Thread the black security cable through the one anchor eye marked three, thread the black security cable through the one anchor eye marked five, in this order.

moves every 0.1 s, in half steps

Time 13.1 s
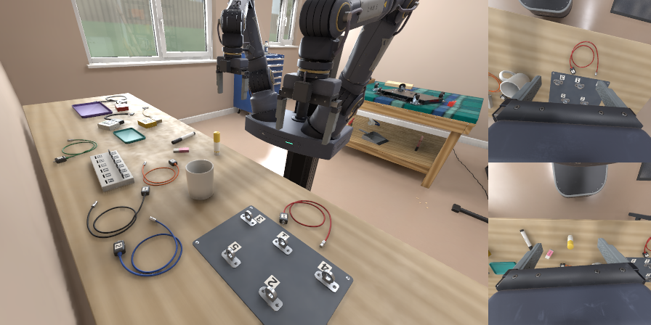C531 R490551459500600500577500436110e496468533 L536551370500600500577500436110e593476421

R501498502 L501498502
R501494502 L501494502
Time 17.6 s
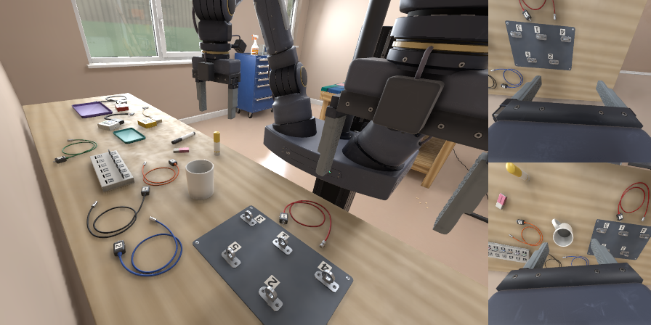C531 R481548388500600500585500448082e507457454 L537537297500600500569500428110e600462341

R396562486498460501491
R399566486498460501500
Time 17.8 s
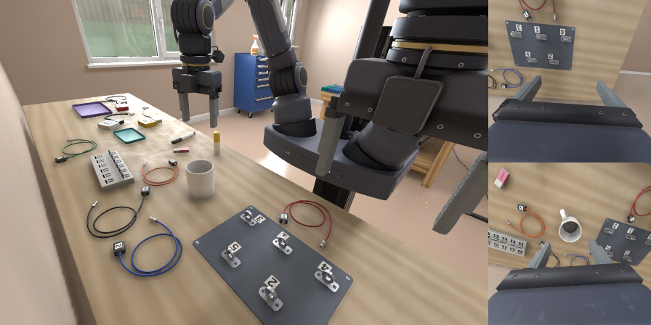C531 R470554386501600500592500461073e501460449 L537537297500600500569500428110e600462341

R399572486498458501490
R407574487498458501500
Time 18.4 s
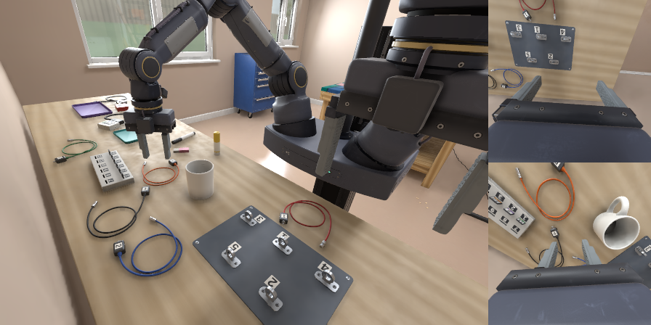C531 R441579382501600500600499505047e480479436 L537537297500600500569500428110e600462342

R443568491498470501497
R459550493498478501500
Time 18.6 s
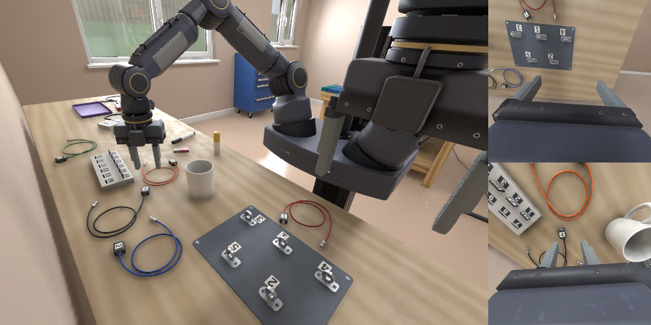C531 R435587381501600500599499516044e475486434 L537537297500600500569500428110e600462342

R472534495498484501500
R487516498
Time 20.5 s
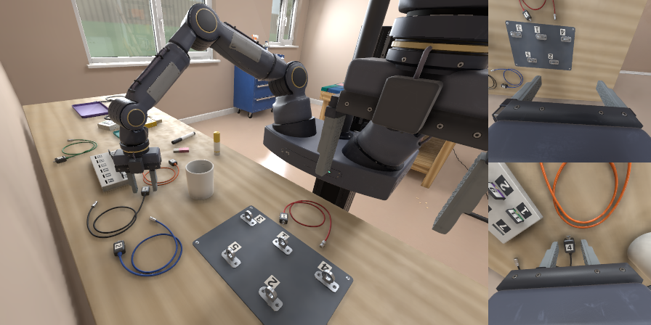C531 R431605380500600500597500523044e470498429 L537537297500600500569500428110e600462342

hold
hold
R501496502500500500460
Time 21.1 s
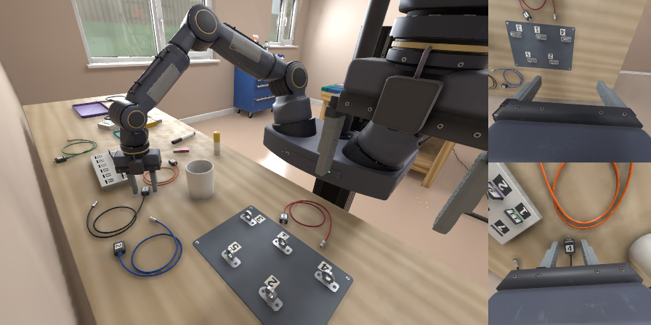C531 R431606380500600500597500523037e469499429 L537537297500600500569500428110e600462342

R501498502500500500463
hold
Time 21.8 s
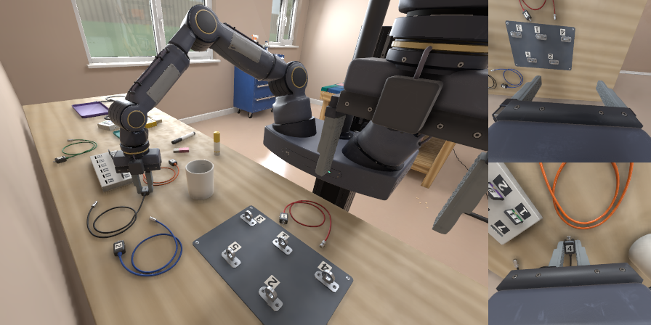C531 R431606380500600500597500523021e469499429 L537537297500600500569500428110e600462342

R507466502
R508446501
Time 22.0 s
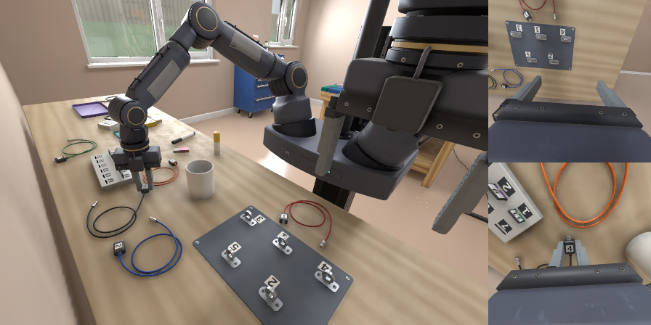C531 R431602380500600500597500523021e470497430 L537537297500600500569500428110e600462342

R511432501
R514410501
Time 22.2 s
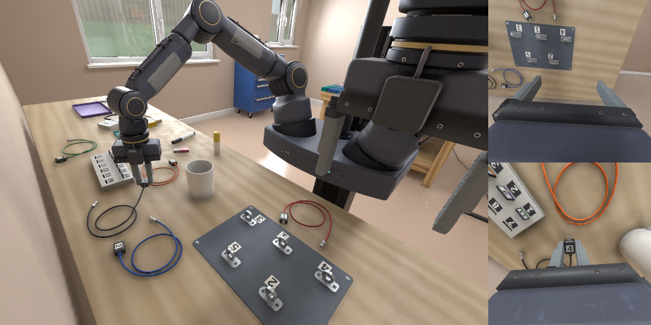C531 R432596380500600500597500523021e472492431 L537537297500600500569500428110e600462342

R517398501
R515390503
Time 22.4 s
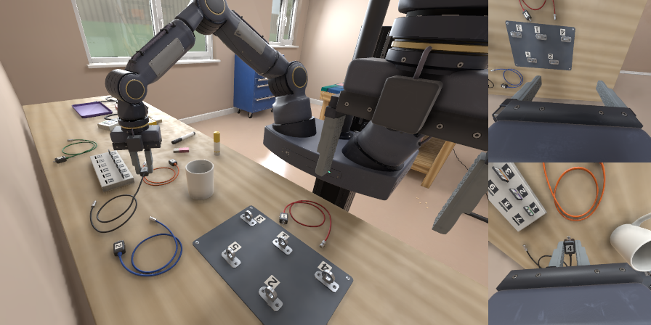C531 R434586380500600500597500523021e475486434 L537537297500600500569500428110e600462342

R515392503
R515388503
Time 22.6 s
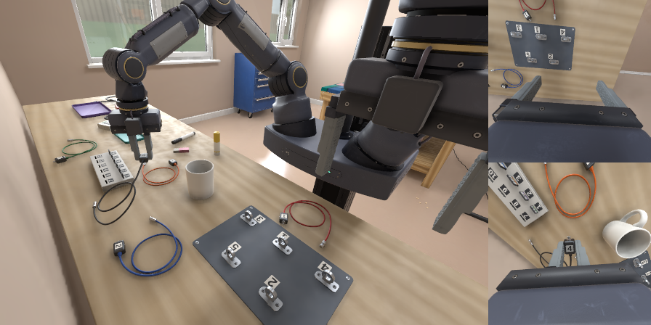C531 R435574380500600500597500523021e479481436 L537537297500600500569500428110e600462342

R517392501
R517388501
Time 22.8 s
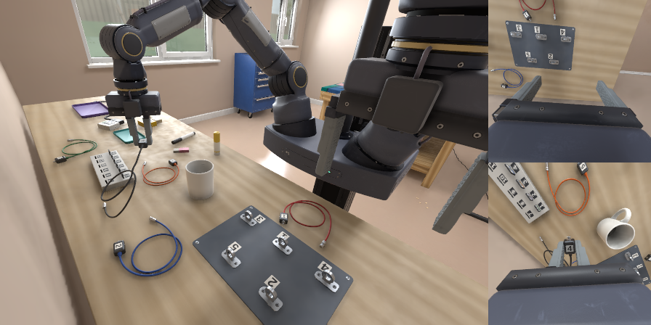C531 R437563381500600500597500523021e482476439 L537537297500600500569500428110e600462342

R518392500
R527410495500496500500
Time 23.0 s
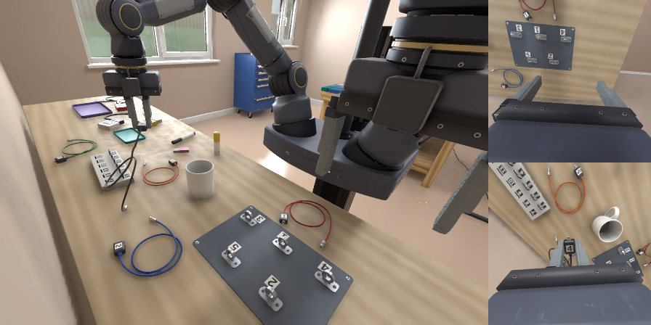C531 R438552381500600500597500523021e485473440 L537537297500600500569500428110e600462342

R534428487500488500500
R537450484500464500500
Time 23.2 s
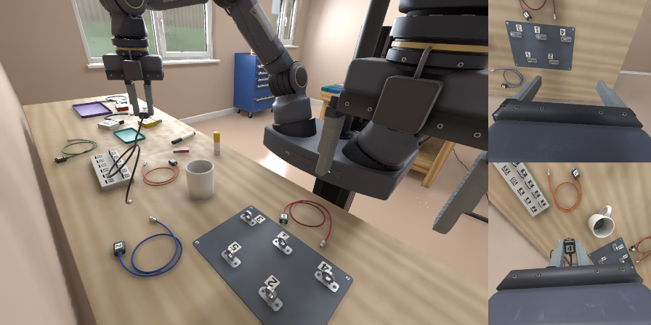C531 R442544379500600500596500526021e488470441 L537537297500600500569500428110e600462342

R535468483500438500500
R536482480500424500500
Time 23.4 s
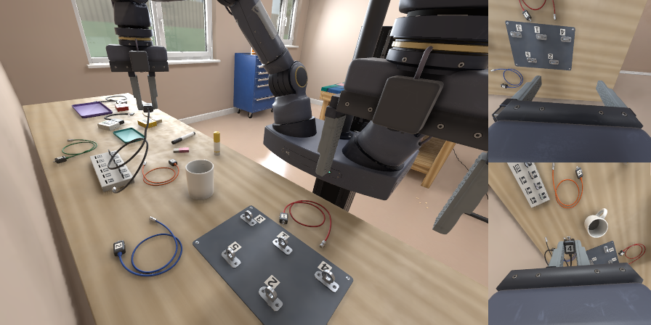C531 R445541377500600500589500546021e489469442 L537537297500600500569500428110e600462342

R537488479500422500500
R543492476500420500500
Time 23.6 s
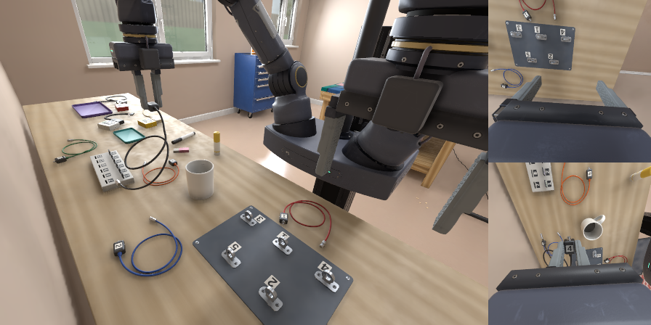C531 R449540375500600500573500569021e489469442 L537537297500600500569500428110e600462342

R546496474500422500500
R548498472500422500500
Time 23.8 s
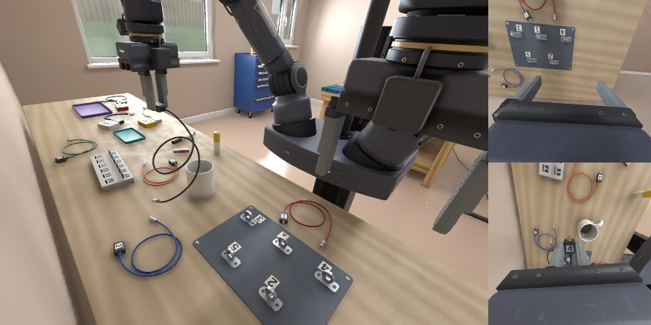C531 R454539372500600500551500586021e489469441 L537537297500600500569500428110e600462342

R548500472500422500500
R548498472499422498500
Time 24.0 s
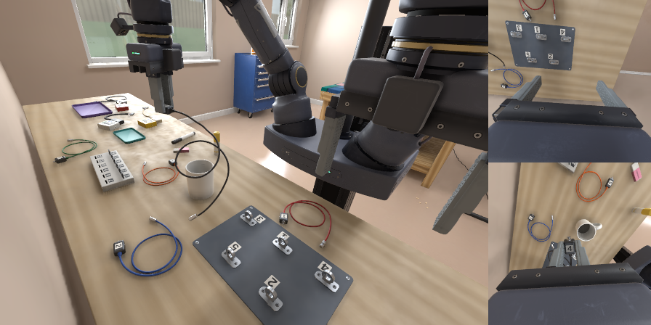C531 R458539369499600501524500597021e489469441 L537537297500600500569500428110e600462342

R546498471499424498500
R545498472500424500500
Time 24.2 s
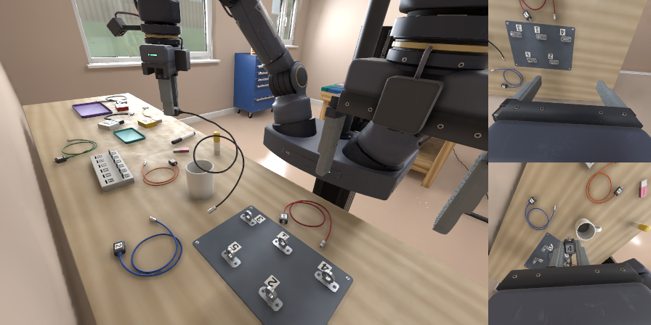C531 R463539366500600500498500600021e489470440 L537537297500600500569500428110e600462342

R548498472500422500500e490512488
R548498472500420500500
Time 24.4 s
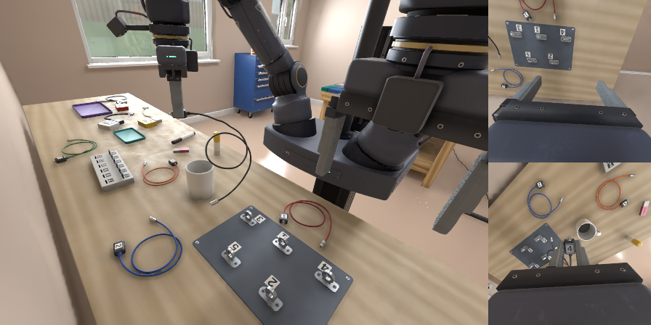C531 R468539363499600500469499595021e488471438 L537537297500600500569500428110e600462342

R546500474499422498500
R548498472499422498500
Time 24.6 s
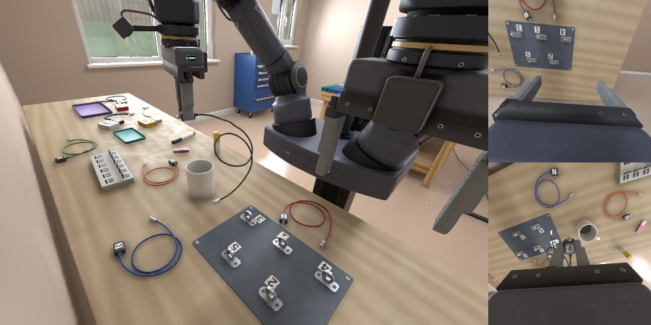C531 R472539360500600500444500583021e487472437 L537537297500600500569500428110e600462342

R548498472500422500500
R548498472500422500500
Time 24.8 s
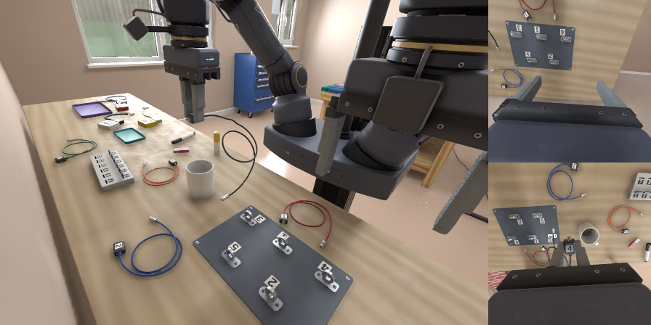C531 R477539357500600500423500564021e487473435 L537537297500600500569500428110e600462342

R544498475500426500500
R539500477499436498500
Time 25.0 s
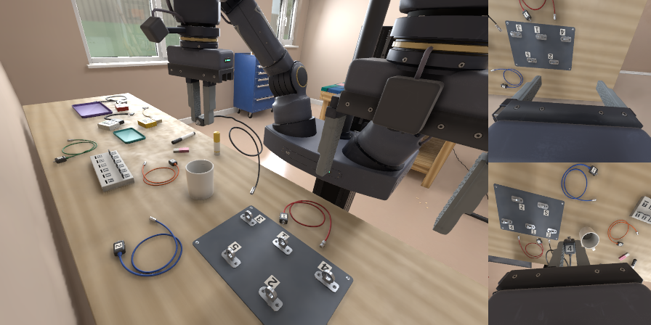C531 R482539354500600500409499541021e487474432 L537537297500600500569500428110e600462342

R530498482499448498500
R528500487500456500500e487520482
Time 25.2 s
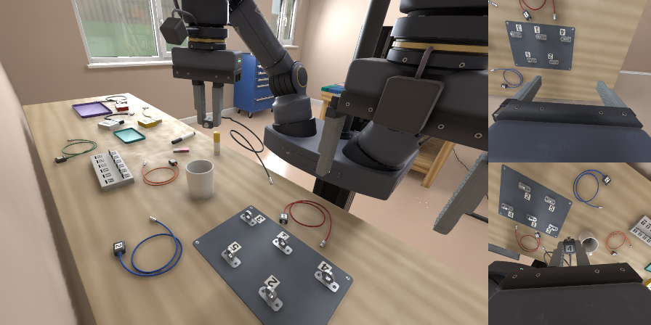C531 R485540352500600500403500523021e486475431 L537537297500600500569500428110e600462342

R521498490500466500500e474532485
R510498497500482500500e478528490
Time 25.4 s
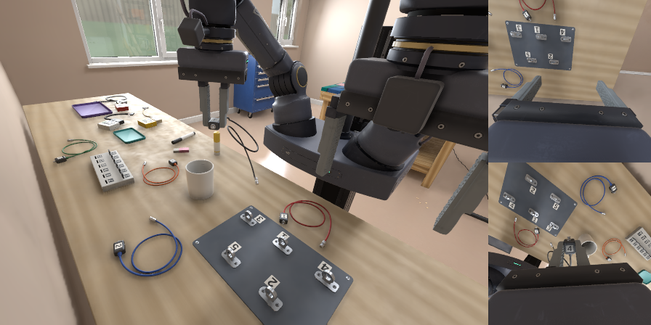C531 R487540351500600500400500509021e484478429 L537537297500600500569500428110e600462342

R503498500
hold
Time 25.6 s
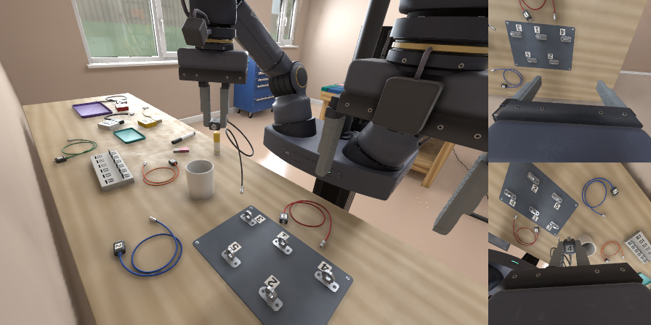C531 R488540351500600500400500507021e483479429 L537537297500600500569500428110e600462342

hold
hold
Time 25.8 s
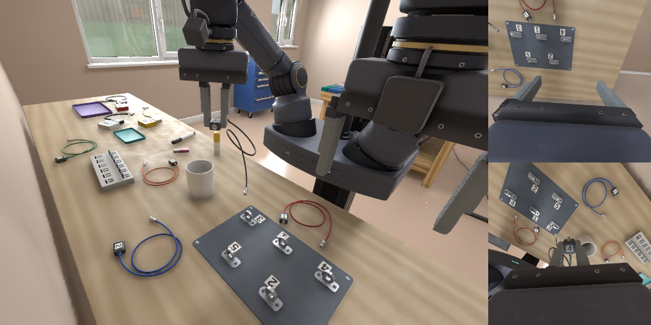C531 R488540351500600500400500507021e483479429 L537537297500600500569500428110e600462342

hold
R500498503
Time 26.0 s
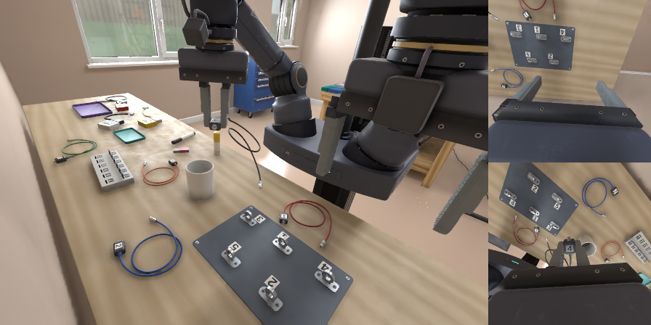C531 R488540351500600500400500507021e483479429 L537537297500600500569500428110e600462342

hold
hold
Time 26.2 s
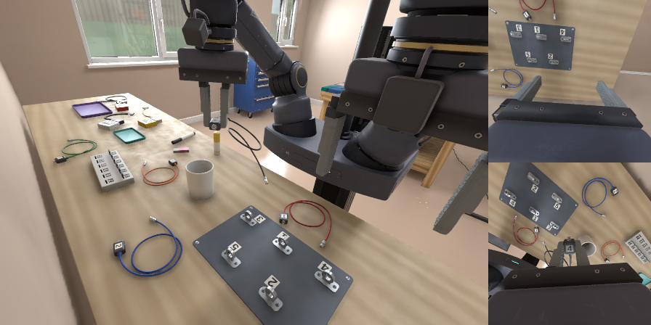C531 R488540351500600500400500507021e483479429 L537537297500600500569500428110e600462342

R501498504
hold
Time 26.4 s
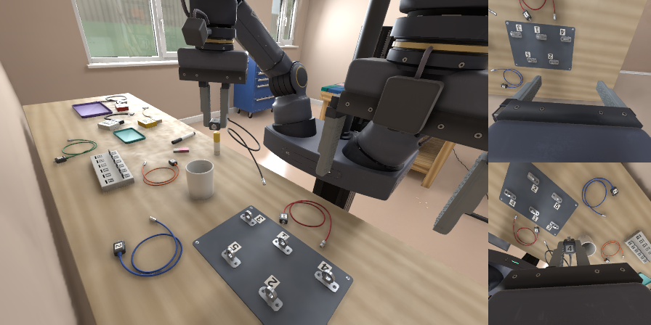C531 R488540351500600500400500507021e483479429 L537537297500600500569500428110e600462342

hold
hold
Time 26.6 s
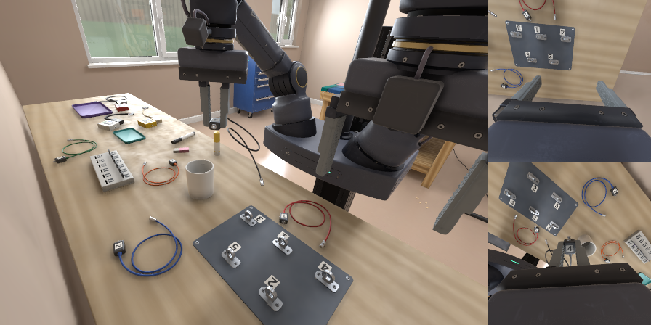C531 R488539351500600500400500507021e483479429 L537537297500600500569500428110e600462342

hold
hold
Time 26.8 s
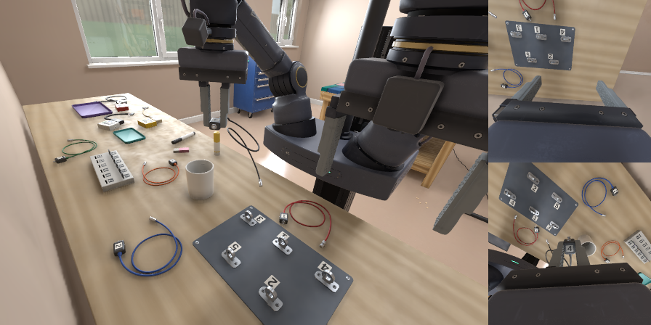C531 R488539351500600500400500507021e483479429 L537537297500600500569500428110e600462342

hold
hold
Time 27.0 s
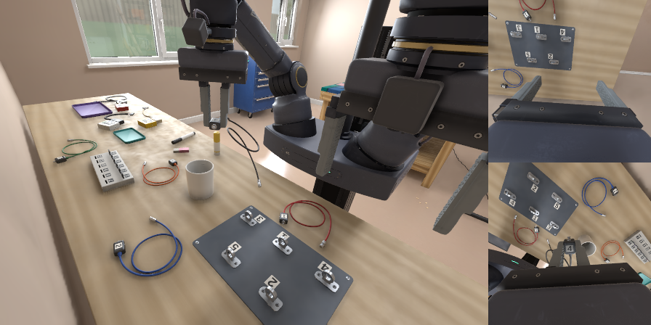C531 R488539351500600500400500507021e483479429 L537537297500600500569500428110e600462342

hold
hold
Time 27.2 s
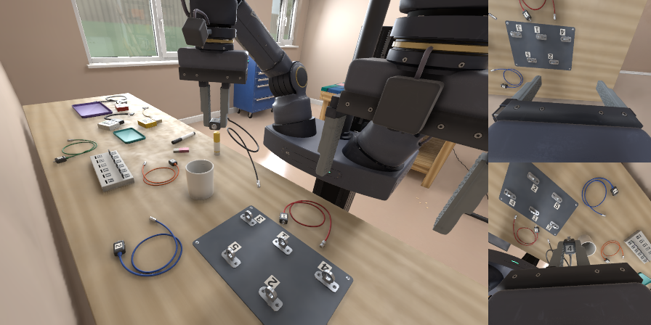C531 R488539351500600500400500507021e483479429 L537537297500600500569500428110e600462342

hold
hold
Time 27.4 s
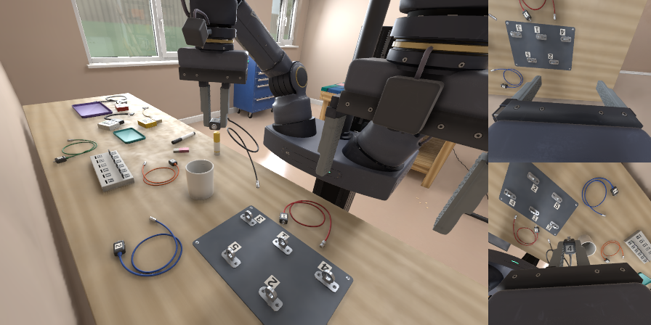C531 R488539351500600500400500507021e483479429 L537537297500600500569500428110e600462342

hold
hold
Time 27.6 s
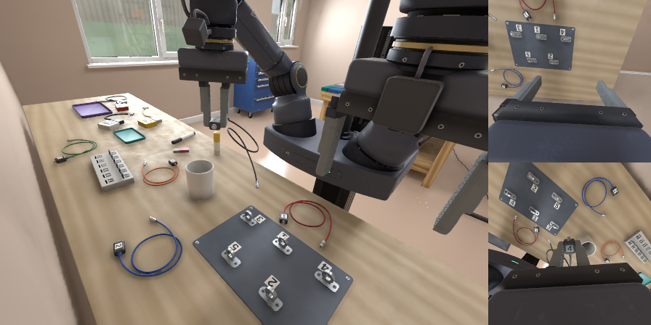C531 R488539351500600500400500507021e483479429 L537537297500600500569500428110e600462342

hold
hold
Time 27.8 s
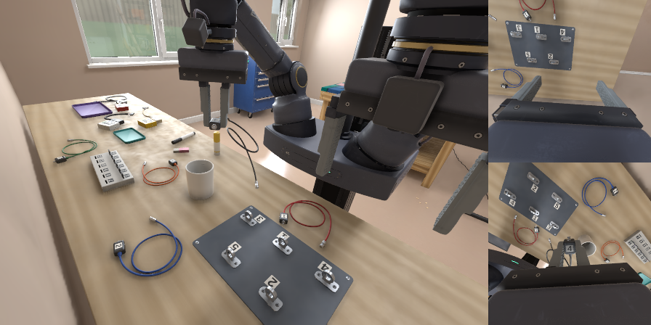C531 R488539351500600500400500507021e483479429 L537537297500600500569500428110e600462342

hold
hold
hold
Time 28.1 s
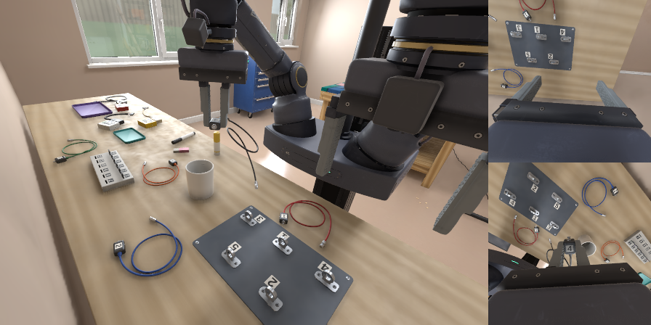C531 R488539351500600500400500507021e483479429 L537537297500600500569500428110e600462342

hold
R501510502
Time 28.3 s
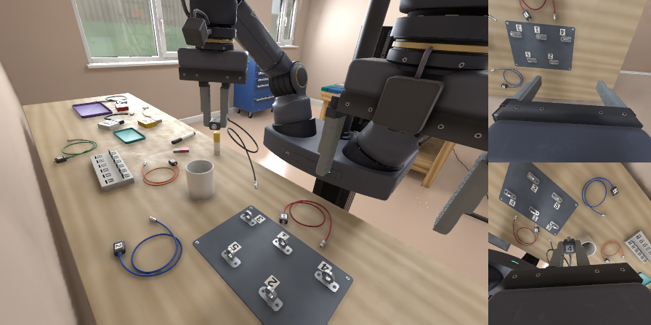C531 R488540351500600500400500507021e483479429 L537537297500600500569500428110e600462342

R500522500
R500536500
